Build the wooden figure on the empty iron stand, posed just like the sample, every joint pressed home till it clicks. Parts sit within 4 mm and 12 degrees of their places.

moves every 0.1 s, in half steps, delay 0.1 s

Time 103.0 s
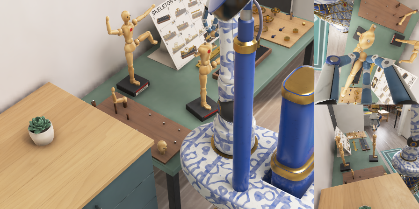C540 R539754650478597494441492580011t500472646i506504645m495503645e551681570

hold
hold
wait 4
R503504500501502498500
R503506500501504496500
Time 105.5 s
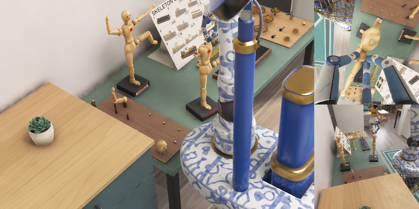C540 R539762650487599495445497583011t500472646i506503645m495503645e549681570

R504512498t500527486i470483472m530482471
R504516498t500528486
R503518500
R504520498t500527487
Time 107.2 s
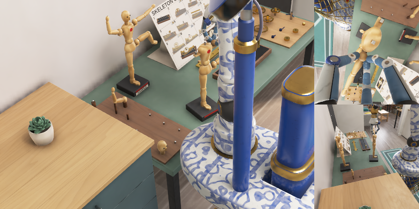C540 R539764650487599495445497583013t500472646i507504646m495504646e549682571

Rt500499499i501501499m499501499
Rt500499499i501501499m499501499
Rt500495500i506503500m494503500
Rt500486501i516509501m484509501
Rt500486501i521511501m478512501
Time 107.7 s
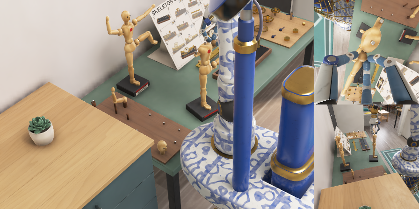C540 R539764650487599495445497583021t500468646i510507645m491506646e549682571

Rt500491501
Rt500499500
R503496500t500499500i506503500m493504500
R503480500t500501500m496502500
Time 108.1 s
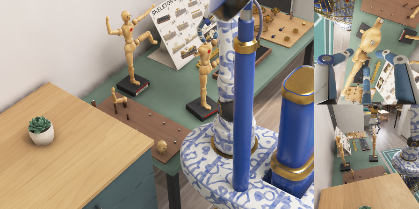C540 R539763650487599495445497583058t500457646i530517646m471517646e549682571

R503456500t500502500
R504422498t500504500i501501500
R490412497t500505500
R457440499500498500500t500504500
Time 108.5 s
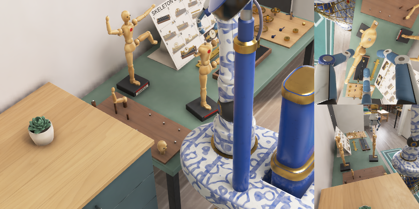C540 R538749650487599495445497583060t500460647i532518646m468518647e550681568

R426486501502494501500t500503500
R407534500502492501500
R402564499503492500500
R402576499503492500500
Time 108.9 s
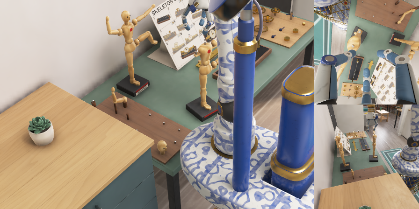C540 R523751650487599496441496581058t500463647i532518646m468518647e547681569

R402576499502490501500
R402578499503490502500
R401578498504492501500
R401578498504492501500
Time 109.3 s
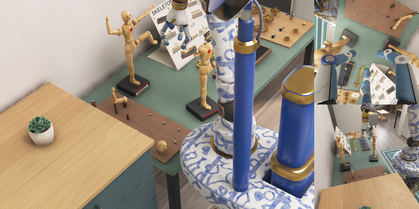C540 R502767651488599496436495577058t500463647i532518646m468518647e541683575

R401578498504492501500
R402578499503492502500
R402576499503492502500
R402576499504492501500
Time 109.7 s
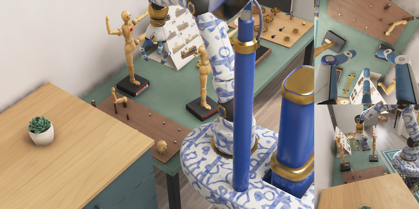C540 R481783651489599497432495573058t500463647i532518646m468518647e531689583

R402578499504492501500
R401578498503490502500
R402578499503490502500
R402580499504492501500
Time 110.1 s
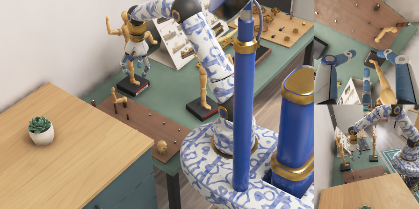C540 R460798651489599498427494568058t500463647i532518646m468518647e518698591

R412580499504494501500
R437580499503494502500
R466570500
R487548498
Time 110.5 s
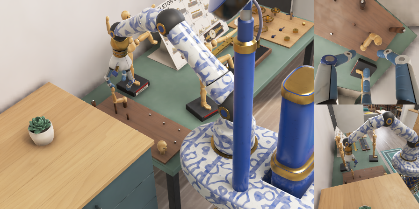C540 R444815651490599498424493565058t500463647i532518646m468518647e505712597

R500528497502500501500
hold
hold
hold
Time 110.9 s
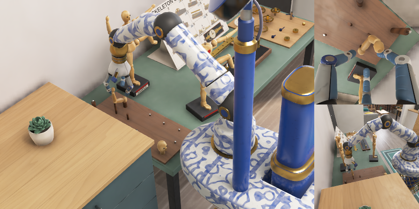C540 R443820651490599499424493565058t500463647i532518646m468518647e503716599

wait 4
R506510499
R508522499500500503500
R508536499
R506544499
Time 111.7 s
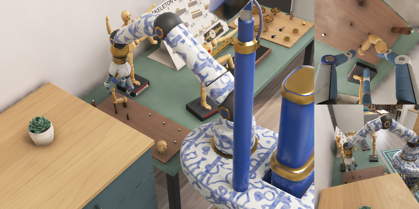C540 R443822652489599499424492565058t500463647i532518646m468518647e503717599

R504540498
R502528497
R502514497
hold
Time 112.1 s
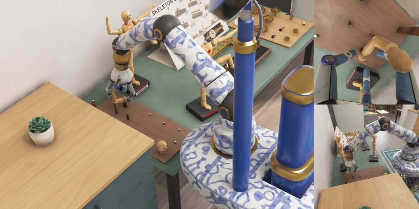C540 R444829652489599499424492565058t500463647i532518646m468518647e502720601

hold
R504500498
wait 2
Rt500505500i496498500m504498500
hold
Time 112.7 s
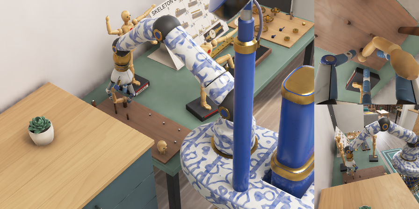C540 R444830652489599499424492565057t500464647i531518646m469518647e502721601

Rt500505500i496498500m504498500
Rt500505500i496497500m504497500
Rt500505500i496498500m504497500
Rt500505500i496498500m504498500
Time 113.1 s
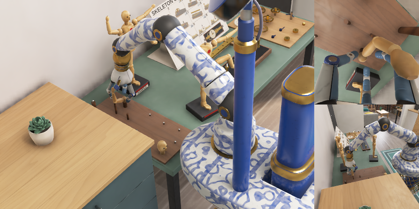C540 R444830652489599499424492565046t500469647i527516646m473516646e502721601

Rt500499500i496498500m504498500
Ri496498500m504498500
Ri496497500m504498500
Ri496497500m504498500
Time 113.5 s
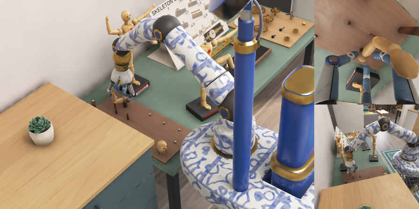C540 R444830652489599499424492565040t500469647i522513646m478513646e502721601

Ri496497500m504498500
Ri496498500m504497500
Ri496498500m504497500
Ri496498500m504497500
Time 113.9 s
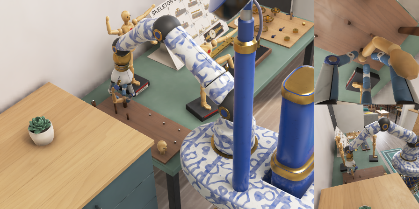C540 R444830652489599499424492565033t500469647i518510646m482510647e502721601

Ri496498500m504498500
Ri496498500m504498500
Ri496498500m504498500
Ri496497500m504498500
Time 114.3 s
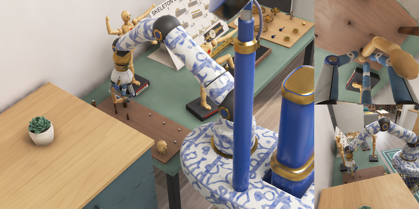C540 R444830652489599499424492565025t500469647i513508647m487507647e502721601

Ri496497500m505497500
Ri496497500m505497500
Ri495497500m505497500
Ri495498500m505497500
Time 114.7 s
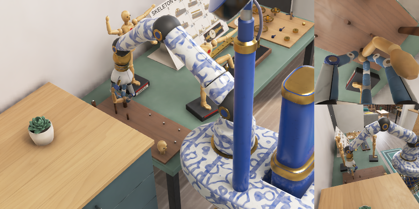C540 R444830652489599499424492565018t500469647i509505647m492505647e502721601

Ri497499500m505497500
Rt500509497i490494493m510494493
Rt500518493i481489485m519489485
Rt500524490i475485478m525486478
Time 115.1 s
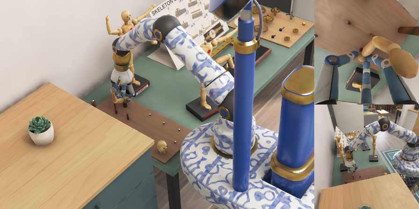C540 R444830652489599499424492565013t500470646i506503646m495503646e502721601

Rt500522491i476486480
Rt500522491
hold
hold
R502490497
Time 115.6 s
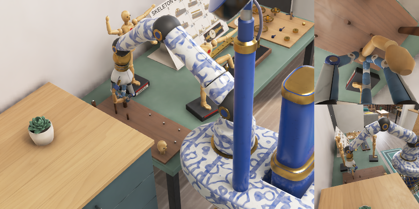C540 R444830652489599499424492565011t500471646i506503645m495502646e502721601

R505478496
R515462496
R530450492500502500500
R554432487500504500500
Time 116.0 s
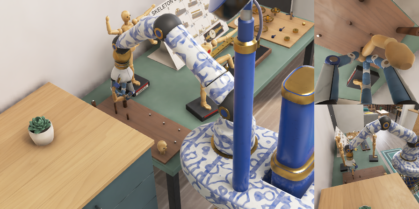C540 R444826652488599499424492565011t500471646i506503645m495502646e503718600

R576420483500506500500
R589416482500508500500
R590416480498508499500
R590414480498508499500
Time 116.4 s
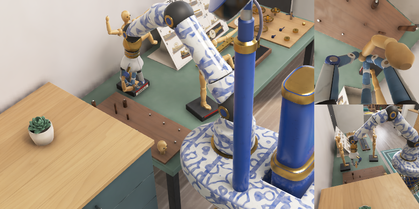C540 R458810649488599501427491568011t500471646i506503645m495502646e514702593

R590412480498508499500
R590414480498508499500
R591414479497508498500
R591414479497508498500
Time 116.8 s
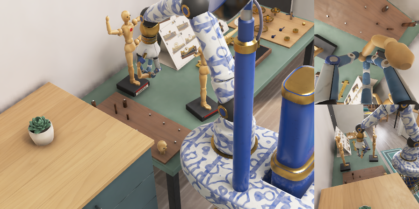C540 R476792645488599502431490572011t500471646i506503645m495502646e528689582

R590414480498508499500
R592414482498506499500
R592414482498506499500
R592414482498508499500
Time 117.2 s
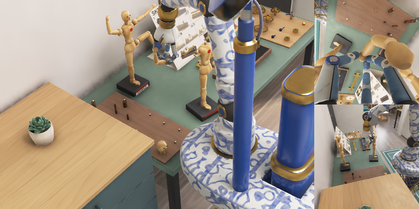C540 R495774641488599502435490575011t500471646i506503645m495502646e540682569

R592414482497508498500
R592420482497508498500
R586432483500506497500
R558474487500504497500
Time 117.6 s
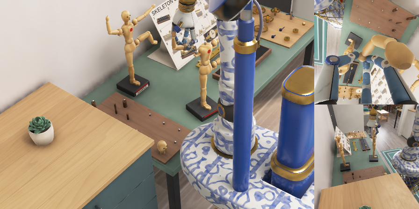C540 R515755637488599502440491579011t500471646i506503645m495502646e551679554

R529514494498502499500
R510530500
R506520499
hold
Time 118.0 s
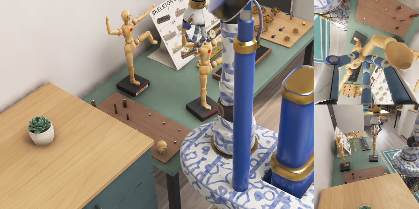C540 R520756636488599502441492580011t500471646i506503645m495502646e551679554

hold
hold
R504502498
hold
hold
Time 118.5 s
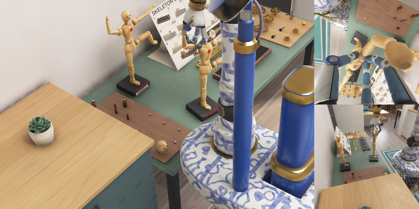C540 R521757636489599502441492580011t500471646i506503645m495502646e551679554

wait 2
R503502500498502499500
R503504500494504498500
R504508501491504499500
R506510502491504499500
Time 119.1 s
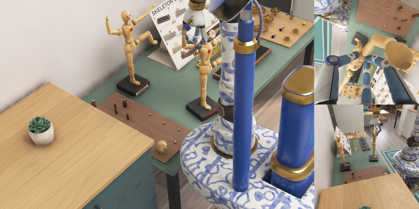C540 R521757636489599499442494581011t500471646i506503645m495502646e550679555

R504514501491504499500
R503516500494504498500
R503516500
R504514498
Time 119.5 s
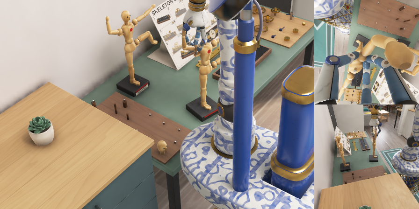C540 R521760637491599494444500583011t500471646i506503645m495502646e549679559

R504512498
R504510498
hold
hold
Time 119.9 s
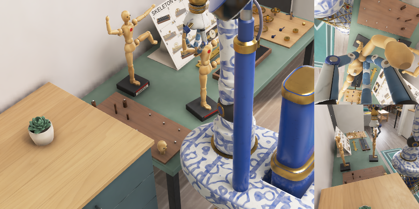C540 R521762637491599494444499583011t500471646i506503645m495502646e549679560

R501502498
hold
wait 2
R504506498t500527488i471483474m529484473
R504512498t500528486i470483472m530483471
